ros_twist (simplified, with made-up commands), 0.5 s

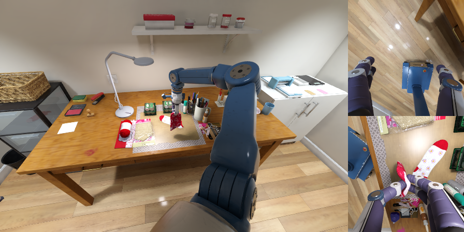R 471 -573 167, 0 5 -100, 68 -74 -3, 0, tips 0 -7 144, 12 8 146, -12 8 145. L 659 225 197, 0 0 -100, 0 -100 0, 126, tips 0 75 145, 12 -74 147, -12 -74 147. Camera 127 -68 678, 43 -61 -66, -81 -59 2

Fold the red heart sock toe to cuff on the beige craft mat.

right_twist: {linear: {x: 0.007, y: 0.101, z: -0.003}, angular: {x: 0.16, y: 0.04, z: -0.96}}
right_gripper: {position: 0.000}
right_thumb: {thumb_x: 0.000, thumb_y: 0.000, thumb_z: 0.000}
right_index: {index_x: 0.000, index_y: 0.000, index_z: 0.000}
right_middle: {middle_x: 0.000, middle_y: 0.000, middle_z: 0.000}
left_twist: {linear: {x: 0.000, y: 0.000, z: 0.000}, angular: {x: 0.00, y: 0.00, z: 0.00}}
left_gripper: {position: 0.126}
left_thumb: {thumb_x: 0.000, thumb_y: 0.000, thumb_z: 0.000}
left_index: {index_x: 0.000, index_y: 0.000, index_z: 0.000}
left_middle: {middle_x: 0.000, middle_y: 0.000, middle_z: 0.000}
